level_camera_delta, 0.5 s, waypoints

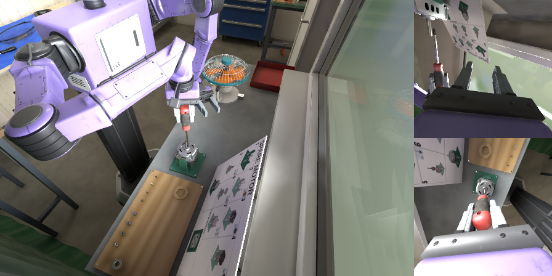R -67 480 499, 0 100 0, -100 0 -6, 33. L 23 581 642, 43 6 -90, 90 1 44, 46. Base. Camera 755, 1 76 65, 100 -1 0

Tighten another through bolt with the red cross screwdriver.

R452529493500350499467 L500500500 B500500500
